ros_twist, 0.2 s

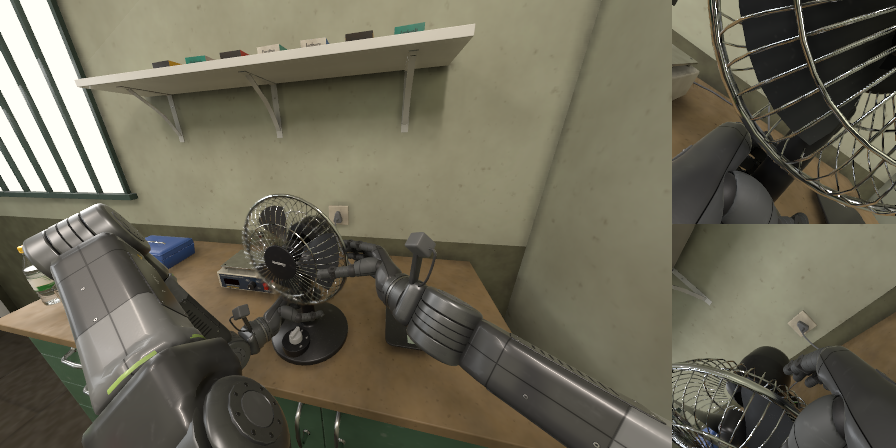R 269 422 273, -54 83 -11, 84 55 2, 96, tips 15 -11 123, 21 104 125, 5 104 125, -13 104 121, -28 103 103. L 259 519 92, 92 -35 -16, -38 -91 -17, 48, tips 15 -15 124, 21 -80 125, 4 -76 125, -12 -77 122, -28 -83 109. Camera 67 84 505, 48 80 -37, 85 -53 -4

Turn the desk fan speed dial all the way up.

right_twist: {linear: {x: 0.000, y: 0.000, z: 0.000}, angular: {x: 0.00, y: 0.00, z: 0.00}}
right_gripper: {position: 0.096}
right_thumb: {thumb_x: 0.000, thumb_y: 0.000, thumb_z: 0.000}
right_index: {index_x: 0.000, index_y: 0.000, index_z: 0.000}
right_middle: {middle_x: -0.005, middle_y: -0.002, middle_z: 0.000}
right_ring: {ring_x: 0.000, ring_y: 0.000, ring_z: 0.000}
right_little: {little_x: 0.000, little_y: 0.000, little_z: 0.000}
left_twist: {linear: {x: 0.000, y: 0.000, z: 0.000}, angular: {x: 0.00, y: 0.00, z: 0.00}}
left_gripper: {position: 0.047}
left_thumb: {thumb_x: 0.000, thumb_y: 0.000, thumb_z: 0.000}
left_index: {index_x: 0.002, index_y: 0.006, index_z: 0.001}
left_middle: {middle_x: 0.000, middle_y: 0.000, middle_z: 0.000}
left_ring: {ring_x: 0.000, ring_y: 0.000, ring_z: 0.000}
left_little: {little_x: 0.002, little_y: 0.005, little_z: -0.002}
